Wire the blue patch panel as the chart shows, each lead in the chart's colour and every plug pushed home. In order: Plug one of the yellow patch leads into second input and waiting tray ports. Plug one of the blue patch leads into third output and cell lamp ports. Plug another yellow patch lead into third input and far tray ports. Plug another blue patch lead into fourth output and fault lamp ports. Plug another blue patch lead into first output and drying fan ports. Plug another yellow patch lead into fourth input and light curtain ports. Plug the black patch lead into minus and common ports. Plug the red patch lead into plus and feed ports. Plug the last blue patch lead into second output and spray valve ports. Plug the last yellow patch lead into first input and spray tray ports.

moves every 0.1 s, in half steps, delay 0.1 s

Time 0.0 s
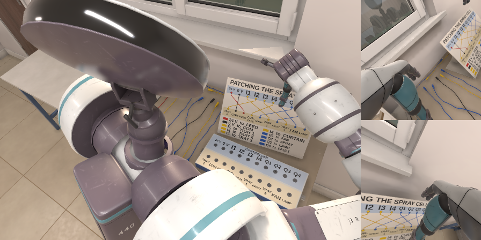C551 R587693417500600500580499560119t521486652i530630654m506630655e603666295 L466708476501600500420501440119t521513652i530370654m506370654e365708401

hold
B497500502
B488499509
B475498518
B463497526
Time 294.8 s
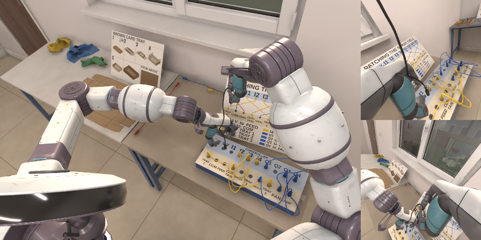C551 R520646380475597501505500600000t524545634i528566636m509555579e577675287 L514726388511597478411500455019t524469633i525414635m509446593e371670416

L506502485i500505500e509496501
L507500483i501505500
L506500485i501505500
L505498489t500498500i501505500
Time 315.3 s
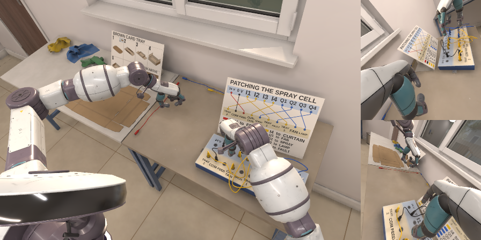C551 R518719383493599507480491598049t521510654i521606655m509555593e568717260 L457728451501600503401501488010t524464633i526421635m508446592e327663405

R502484497 L463532595510504503500t500499500e508506503
L464530593510504503500
L463530592510504503500
L464534590509504501500
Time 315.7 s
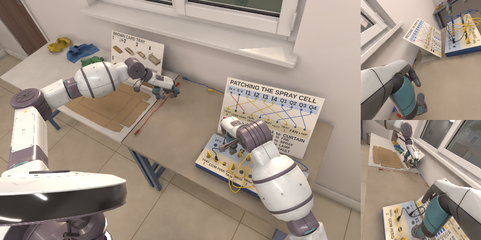C551 R518717383493600507480492598049t521510654i521605655m509555593e569716261 L451734469500600509400500491010t524463633i526420636m509446593e329664406

L467542582507504500500
L471548578507502500500
L472556569e530522510
L477558562
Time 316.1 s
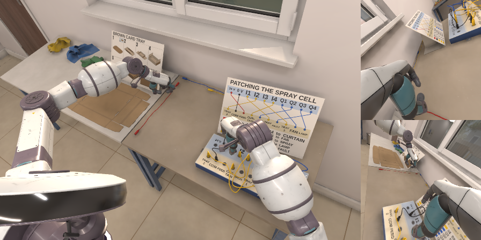C551 R518717383493600507480492598049t521510654i521605655m509555593e569716261 L444743487500599513400501494010t524463633i526420636m509446593e335670407

L480554552502500501500
L484548543
L488534531
L493522520
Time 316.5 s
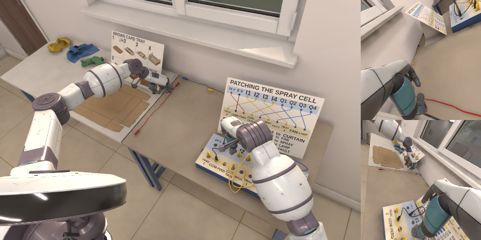C551 R518717383493600507480492598049t521510654i521605655m509555593e569716261 L440754498500599513400500494010t524463633i526420636m509446593e342676409

L497510508
L499504502
hold
L500500500
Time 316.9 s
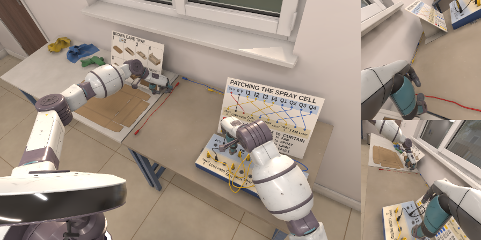C551 R518717383493600507480492598049t521510654i521605655m509555593e569716261 L439756500499599514400500494010t524463633i526420636m509446593e344677409

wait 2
Rt500501499i500499499 L500512500
Rt501504496i501495494 L500526500
Rt502508489i502492488 L500544500e512516501
Rt502510483i502491484 L500554500e514520501
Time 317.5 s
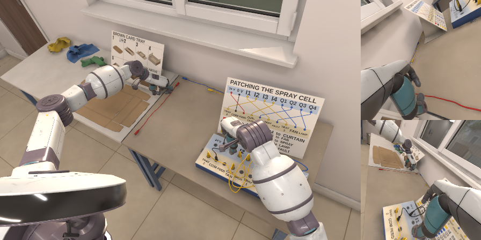C551 R518717383493600507480492598043t522514651i522601651m509555593e569716261 L439760500499599514400500494010t524463633i526420636m509446593e346680409

Rt502508485i503492487 L500554500e514524498
Rt501507491i502492493 L500546500e514522498
Rt500508496i501497497 L498536499
Rt500503498i500497499 L501526498
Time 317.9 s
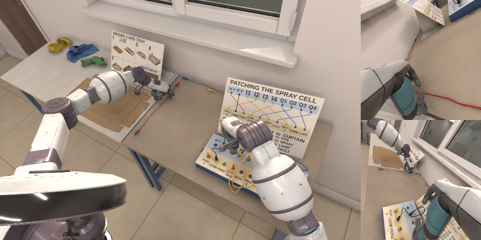C551 R518717383493600507480492598026t524526634i525589636m509555593e569716261 L439771500499599514400500494010t524463633i526420636m509446593e348684409

Ri500497500 L501518498
Rt500499500 L500512500
Ri500499500
Rt500503500i500498499m500500499
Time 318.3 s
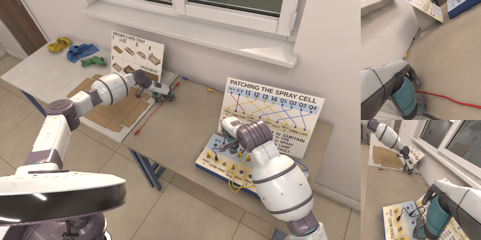C551 R518717383493600507480492598022t524528633i525586635m509555593e569716261 L439774500499599514400500494009t524463633i526421635m509446593e349685409

Rt500501500i500500499m499500500
Ri500499500
Rt500501500i500501500m500500501 Lt500499500i500501500
Lt500495500i500504500
Ri500501500
Li500504501
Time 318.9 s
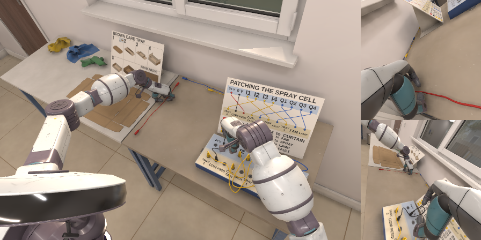C551 R518717383493600507480492598020t524530633i525586635m508555593e569716261 L439774500500599514400500493006t524461633i526423634m509446593e349686409

Lt500498500i500504501
Lt500498500i500504501
Lt500497500i501504501
Lt500496500i501504501
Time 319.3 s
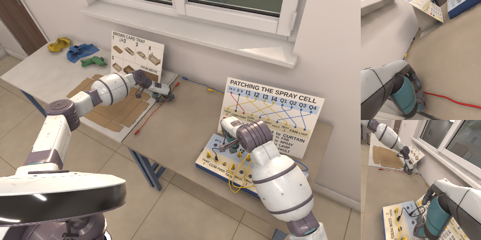C551 R518717383493600507480492598020t524530633i525586635m509555593e569716261 L439774500500599514400500493000t524457633i527428635m509446593e349686409

Lt500496500i500504501
Lt500496500i500504501
Lt500496500i500504500
Lt500496500i501504500
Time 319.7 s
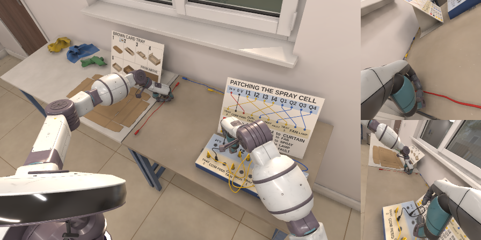C551 R518717383493600507480492598020t524530633i525586635m509555593e569716261 L439774500499599514400500493000t524452633i528433635m509446593e349686409

Lt500496500i501504500
L498500499t500495500
L498494499i500504499
L501480498t500497498i500503499m500500499
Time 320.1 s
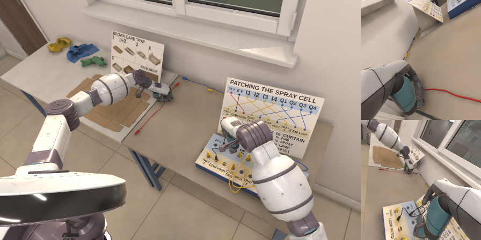C551 R518717383493600507480492598020t524530633i525586635m509555593e569716261 L439773500499599514400500494000t525450635i528434636m509446593e349685409

L504464495t500495496i501505497m500500496
L507446490t500495497
R501500498 L509434484t500496498i500503498m500500496e476462502
R503502500 L511418481m500500496e472454502
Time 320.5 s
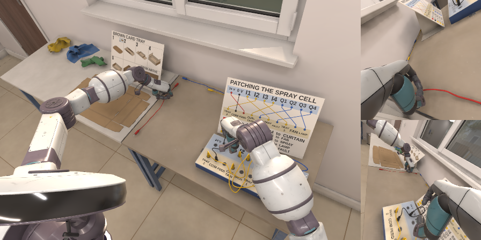C551 R518717383493600507480492598020t524530633i525586635m509555593e569716261 L440763498499599514400500493000t524451635i528435636m509446589e345680409

R504504498499502502500 L515408476e472452502
R508508496498506506500 L516400475t500496497i501504498m500500497e473454500
R512514494497510508500 L518396471t500495497e477454501
R517520490496512509500 L520394470i501505497m500499497e480456497
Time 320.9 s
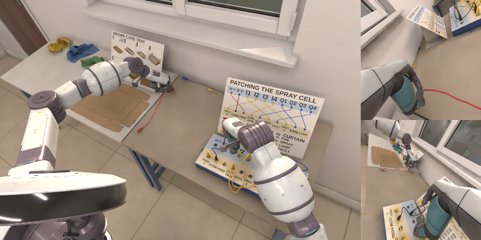C551 R520718382490599506483492598020t524530633i525586635m509555593e569717260 L443745493499599514400500493000t524451634i528435636m509446585e340672409

R521524488493516510500 L518396471t500494497m500499497e484458498
R524528488492518511500 L518396471m500500497e488460499
R522530486492518514500 L520396470m500500497e490458500
R521524488493516512500 L521394471
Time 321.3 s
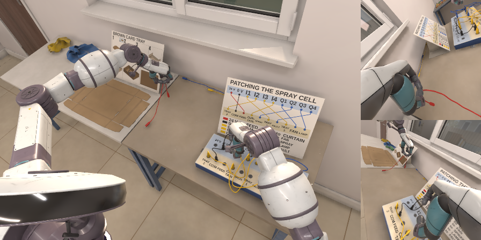C551 R524724379481598502497497600020t524530633i525586635m509555593e568719253 L448719486499599515400500494000t524451634i528435636m509445581e335660408

R517520490496514509500 L520398470m500499498
R512514494496510505500 L523402465
R508512496496506505500 L528412458496498499500e504464501
L534424450496498499500t501495497e506466502
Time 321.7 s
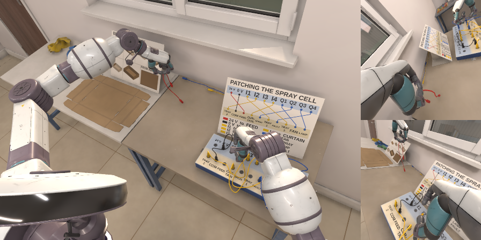C551 R527728378476597501505500600020t524530633i525586635m509555593e568720250 L452698478499599513400500493000t524450634i528435636m509444579e334653408

R501502498500502500500 L538436444494498498500m500500501e508470503
L543456430490496500500
R502496501 L550456425491496499500
L553468417490496497500t500494497
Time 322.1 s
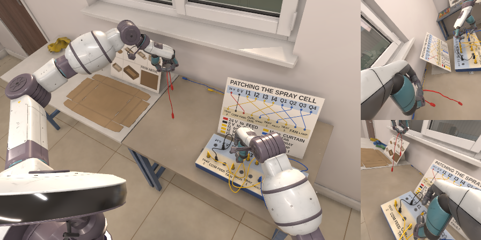C551 R527728377476597501506500600020t524530633i525586635m509555593e568721249 L460687465500600509400500491000t524451634i528435636m509444580e335649408

L556478412487494498500e518486506
L558480411487494498500m500500499e518482506
L558480411490496497500
L558482411490496497500
